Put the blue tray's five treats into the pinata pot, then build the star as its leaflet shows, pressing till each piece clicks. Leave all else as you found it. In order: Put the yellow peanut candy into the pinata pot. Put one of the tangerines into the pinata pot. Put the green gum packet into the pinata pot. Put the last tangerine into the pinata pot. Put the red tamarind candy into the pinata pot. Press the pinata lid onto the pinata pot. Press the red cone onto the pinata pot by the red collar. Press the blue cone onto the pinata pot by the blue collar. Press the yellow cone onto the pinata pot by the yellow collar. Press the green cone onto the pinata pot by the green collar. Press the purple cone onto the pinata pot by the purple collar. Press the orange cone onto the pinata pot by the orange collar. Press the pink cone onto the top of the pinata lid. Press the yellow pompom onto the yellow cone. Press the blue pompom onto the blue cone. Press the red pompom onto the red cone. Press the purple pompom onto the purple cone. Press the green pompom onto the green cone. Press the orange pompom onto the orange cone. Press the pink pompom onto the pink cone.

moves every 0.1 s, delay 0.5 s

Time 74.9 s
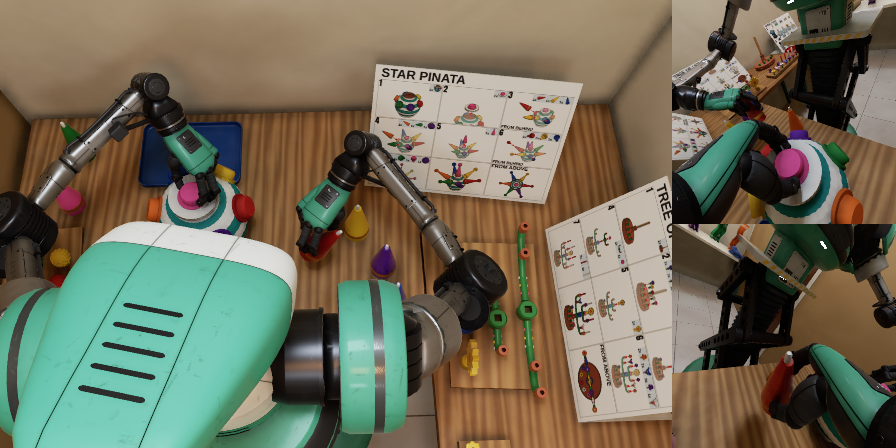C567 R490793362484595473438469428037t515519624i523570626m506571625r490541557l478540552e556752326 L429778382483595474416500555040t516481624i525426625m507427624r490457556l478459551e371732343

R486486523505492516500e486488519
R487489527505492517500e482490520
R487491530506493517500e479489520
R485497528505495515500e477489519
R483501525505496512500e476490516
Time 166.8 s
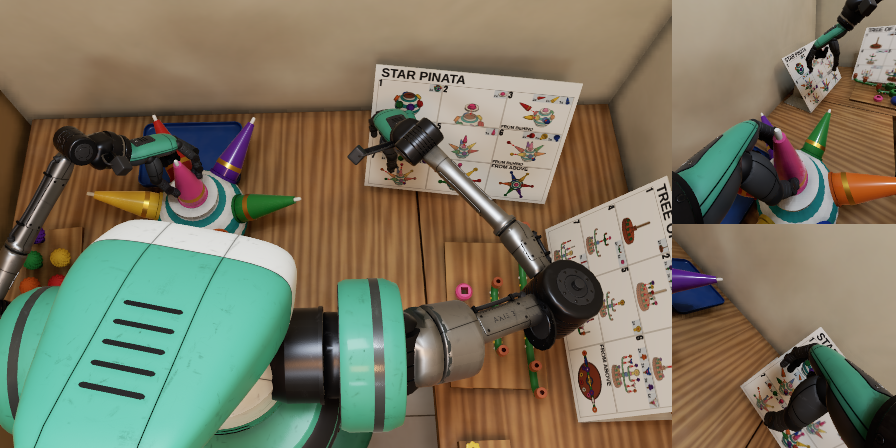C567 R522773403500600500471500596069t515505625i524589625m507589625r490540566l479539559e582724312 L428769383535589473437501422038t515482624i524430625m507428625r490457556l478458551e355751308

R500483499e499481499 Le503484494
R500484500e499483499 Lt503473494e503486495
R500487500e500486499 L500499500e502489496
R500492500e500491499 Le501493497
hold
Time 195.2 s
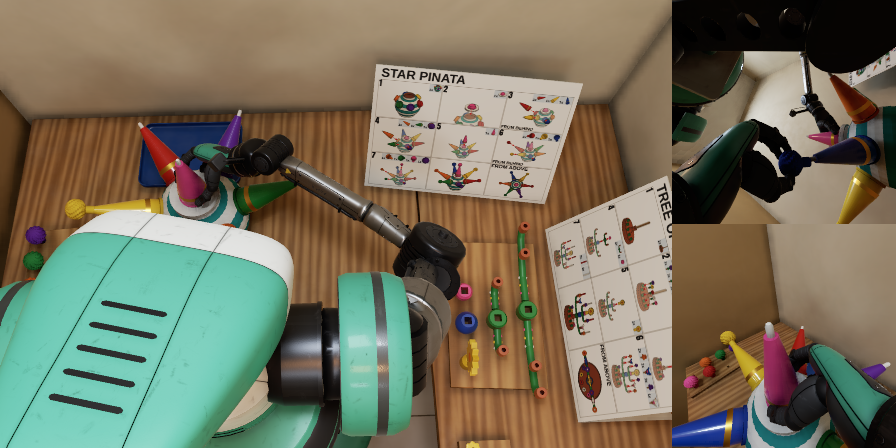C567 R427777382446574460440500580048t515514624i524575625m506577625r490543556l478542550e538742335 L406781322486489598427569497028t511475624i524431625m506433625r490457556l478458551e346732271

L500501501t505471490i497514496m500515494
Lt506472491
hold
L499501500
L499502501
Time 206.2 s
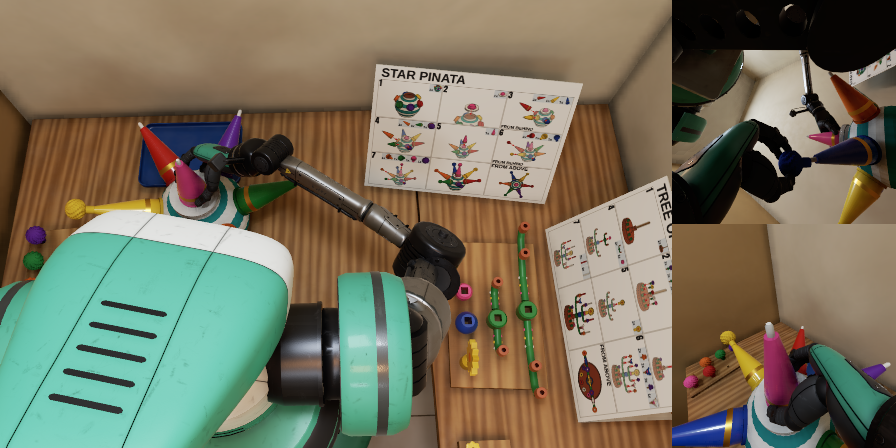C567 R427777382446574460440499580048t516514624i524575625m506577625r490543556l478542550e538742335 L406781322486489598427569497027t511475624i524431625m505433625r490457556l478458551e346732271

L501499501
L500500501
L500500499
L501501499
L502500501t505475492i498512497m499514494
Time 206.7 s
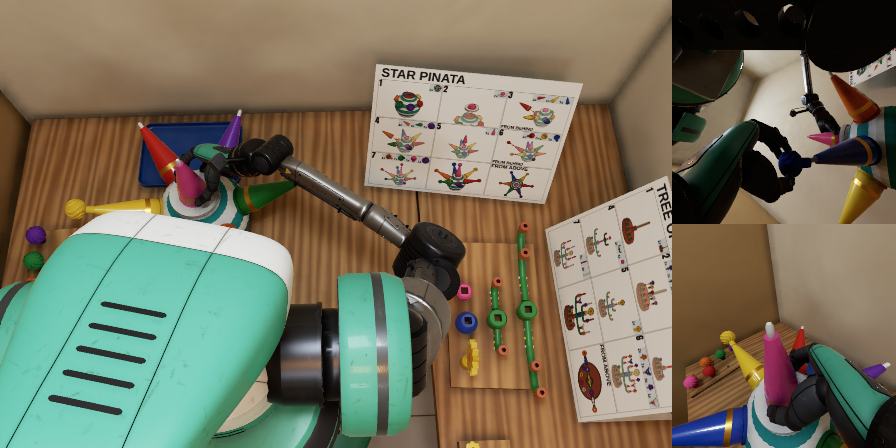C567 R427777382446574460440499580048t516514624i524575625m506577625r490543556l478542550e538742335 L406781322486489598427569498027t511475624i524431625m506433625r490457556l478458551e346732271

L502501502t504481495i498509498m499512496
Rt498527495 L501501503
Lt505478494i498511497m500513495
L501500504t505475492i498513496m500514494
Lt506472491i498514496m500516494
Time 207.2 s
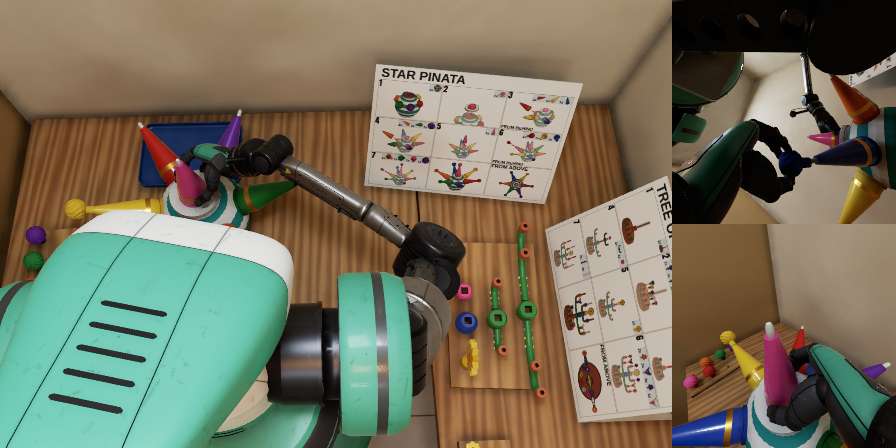C567 R427777382446574460440499580048t516514624i524575625m506577625r490543556l478542550e538742335 L407781322486489598427569497027t511475624i524431625m506433625r490457556l478458551e346732271

L501501505
hold
L500500504
L500500504499499501500
L500501505498499501500
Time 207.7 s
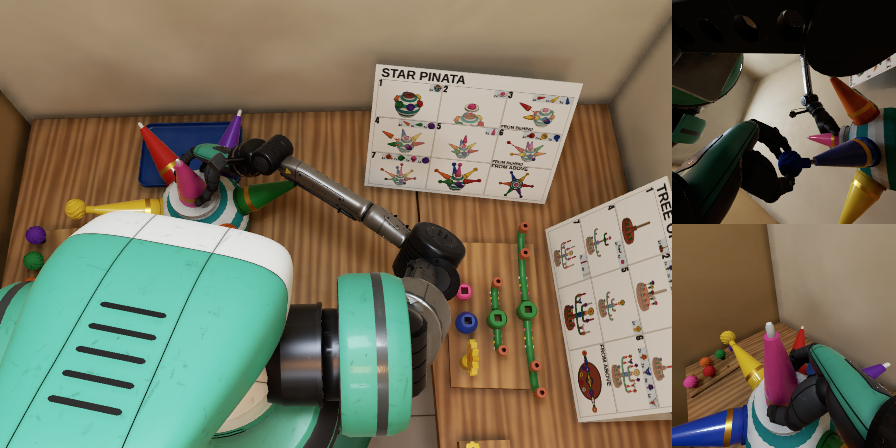C567 R427777382446574460440499580048t515514624i524575625m506577625r490543556l478542550e538742335 L407781322486489598427569497027t510475623i524431625m505433625r490457556l478458551e346733271

L501501505498499501500
L501501506498499501500
L501502506498498501500
L500502507
L500502506499499501500
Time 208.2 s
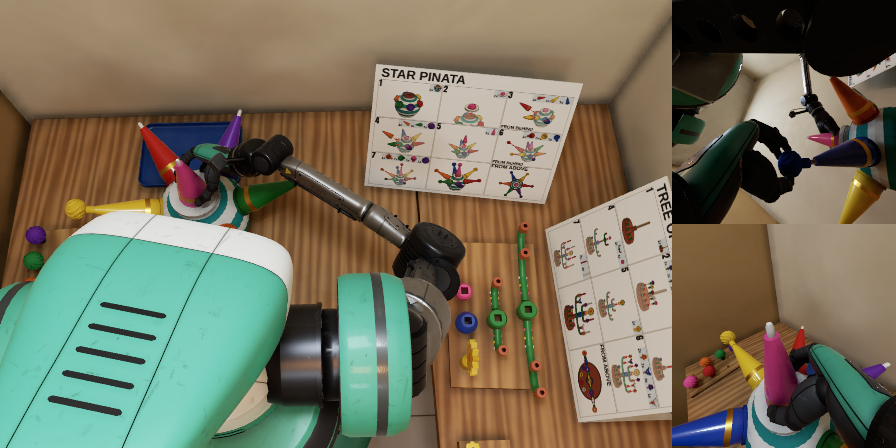C567 R427777382446574460440499580048t515514624i524575625m506578625r490543556l478542550e538742335 L407781322486489598427568497027t510475623i524431625m505433625r490457556l478458551e346733271

L499501506
L499501505
hold
hold
L500501504
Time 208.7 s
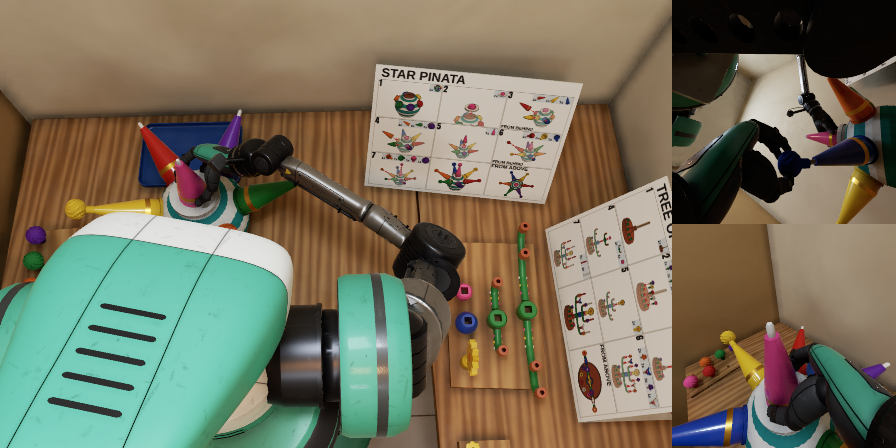C567 R427777382446574460440499580047t515514624i524576625m506578625r490543556l478542550e538742335 L408781322484491598426567494027t509475623i524431625m505433625r490457556l478458551e346733271

Rt497526495
hold
L499501504
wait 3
L498501504
L498501503
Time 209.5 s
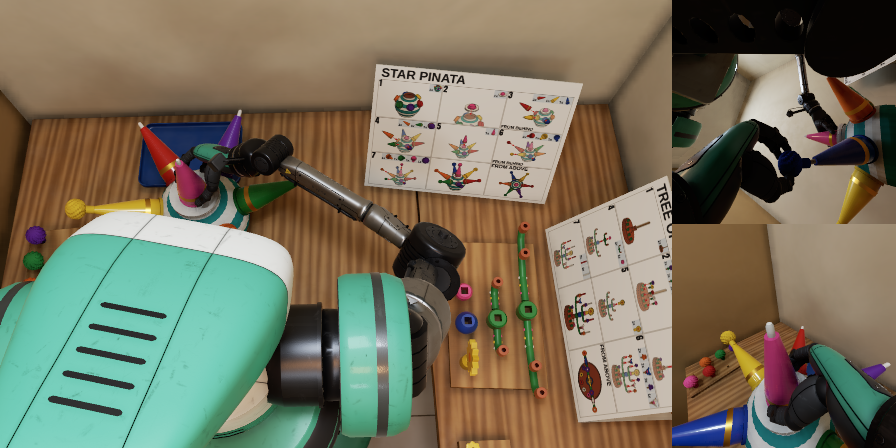C567 R427777382446574460440499580048t515514624i524576625m506578625r490543556l478542550e538742335 L407781322483491598426567494027t510475623i524431625m505433625r490457556l478458551e346732271

L498502502
L499502502
hold
hold
L495498497500501499500
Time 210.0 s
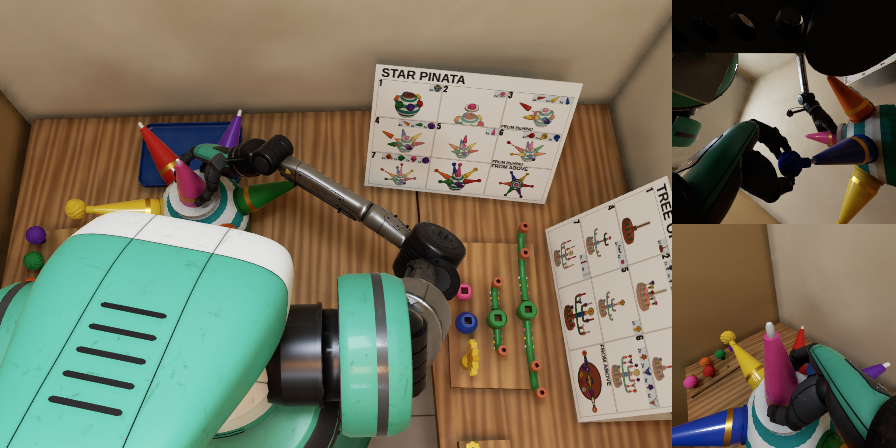C567 R427777382446574460440499580048t515514624i524576625m506578625r490543556l478542550e538742335 L407781322484491598426567494027t511475624i524431625m505434625r490457556l478458551e346732271

L490497493501503499500
L488495490t504474492i498512497m500513494
L490495491t503480495i499509498m501511495
R500504500500500500500 L494496495500500499500
hold
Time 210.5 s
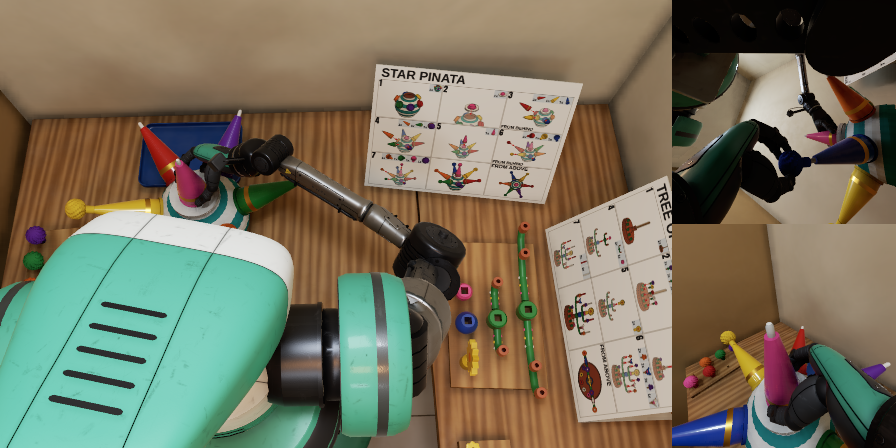C567 R427777382446574460440499580048t515514624i524576625m506578625r490543556l478542550e538742335 L407781322484491598426567494027t512475624i524431625m505434625r490457556l478458551e346732271

hold
hold
hold
L503502504
L507504508
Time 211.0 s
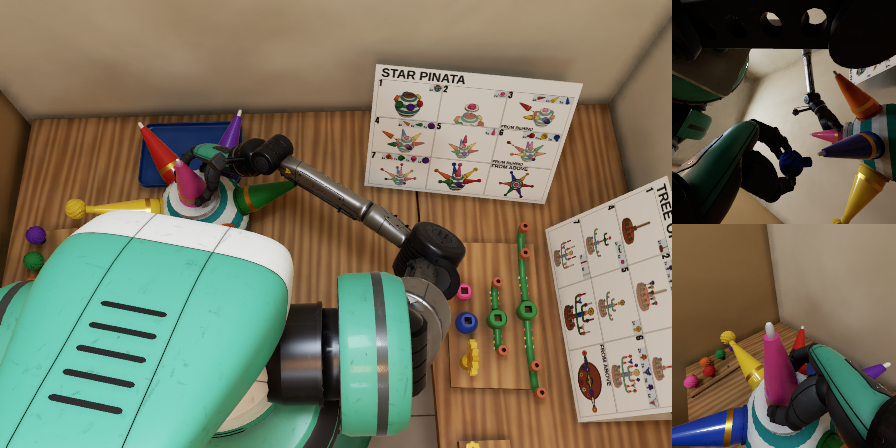C567 R427777382446574460440500580048t515514624i524575625m506578625r490543556l478542550e538742335 L403779318486490599427568497028t512476624i525431625m506434625r490457556l478458551e344729271

L507505510500501500500
L505505509
L504504509
L504504508
L502502506
Lt505477493i498510497m499513495
Lt506474492i498512497m499514494
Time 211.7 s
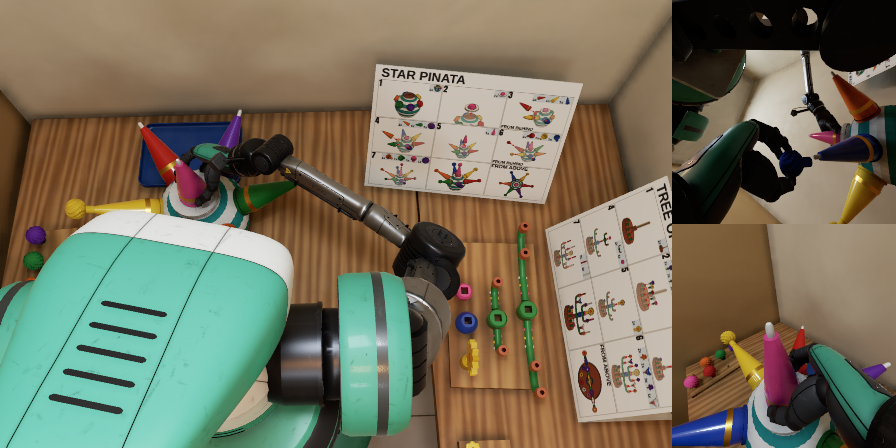C567 R427777382446574460440500580048t515514624i524575625m506578625r490543556l478542550e538742335 L405780320487490599427568497028t512476624i525431625m506434625r490457556l478458551e345731271

Lt506471490i498513496m500516493
L500500504
L497498498
L493495492t508472491
L491493487t506475492i498511497m499515494
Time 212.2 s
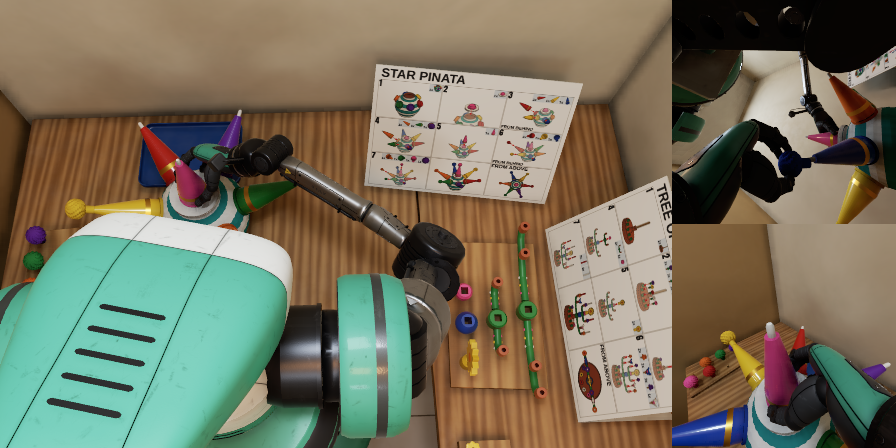C567 R427777382446574460440500580048t515514624i524575625m506578625r490543556l478542550e538742335 L406781322487490599427568497028t510475624i524432625m506433624r490457556l478458551e346732271

L491493487t505481495i498509498m499512495
L494496492
Lt503480495
Lm500511496
hold
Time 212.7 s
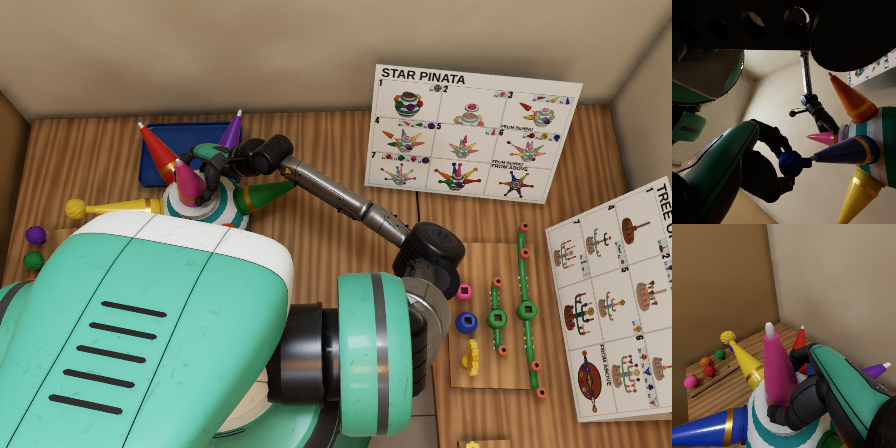C567 R427777382446574460440500580048t515514624i524575625m506577625r490543556l478542550e538742335 L405780321487490599427568497027t511475624i525431625m507433625r490457556l478458551e345731271

hold
L503502505501500499500
L506505510502501499500
L507506512502501499500
L505505511
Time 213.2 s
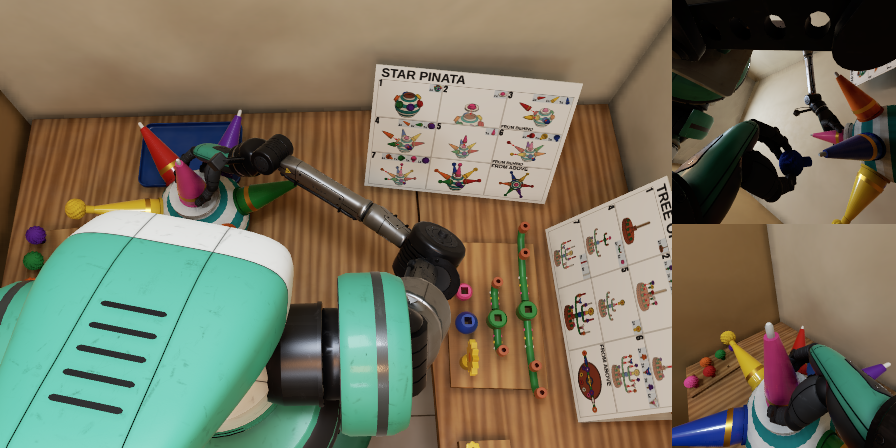C567 R427777382446574460440500580048t515514624i524575625m506577625r490543556l478542550e538742335 L403779317487490599427568497028t513475624i525431625m506434624r490457556l478458551e344728271

L504504510
L503504509
Lt501480495
Lt503477493i498511497m500513495
L500501506t504474492i498512497m500514494
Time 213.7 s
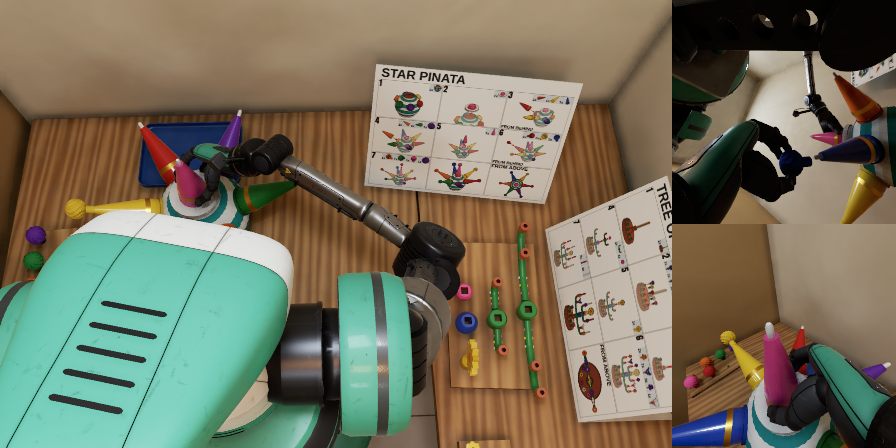C567 R427777382446574460440500580048t515514624i524575625m506577625r490543556l478542550e538742335 L405780320488488599428569499028t512475624i525431625m506434625r490457556l478458551e345731271

Lt505471490i498514496m500516493
L500501504
L497498498
L494495492
L491492488t506476492i498512497m499515494
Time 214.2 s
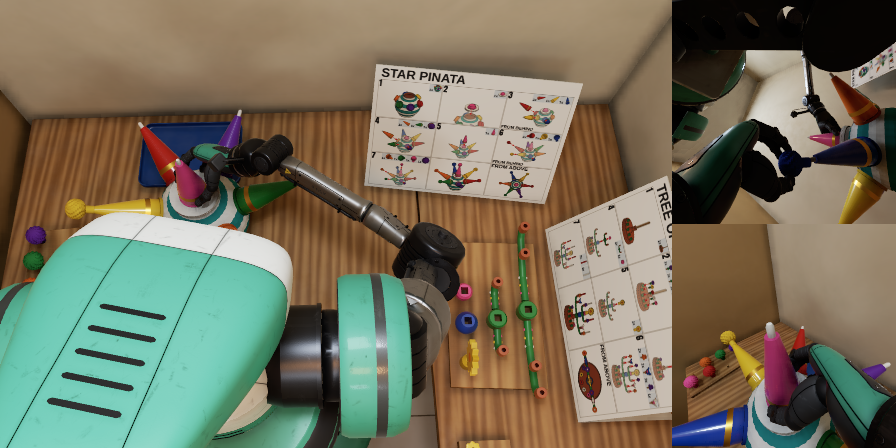C567 R427777382446574460440500580048t515514624i524575625m506578625r490543556l478542550e538742335 L406781322488488599428569500028t510475624i524431625m506433625r490457556l478458551e346733271

L491492488t505481495i498509498m499512495
L494495492
hold
hold
hold
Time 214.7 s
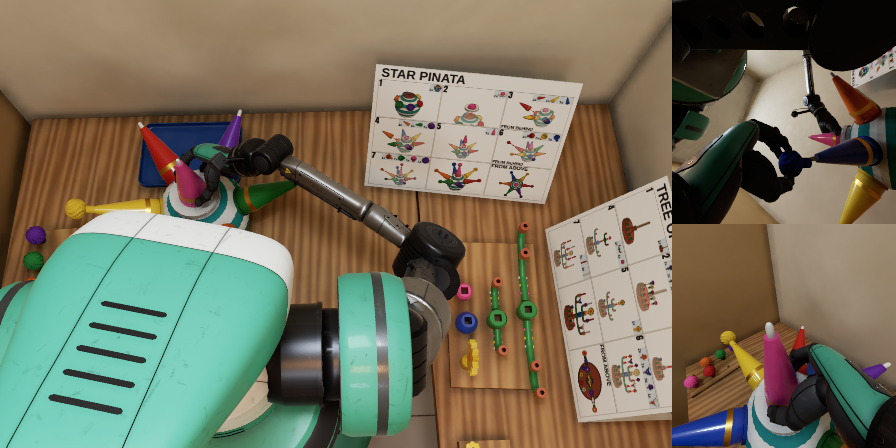C567 R427777382446574460440500580048t515514624i524575625m506577625r490543556l478542550e538742335 L405780321488488599428569499027t510474624i525431625m506433625r490457556l478458551e345732271

hold
L503503505501500499500
L506506509501501499500
L507507511
L505506510500501500500
L504505509
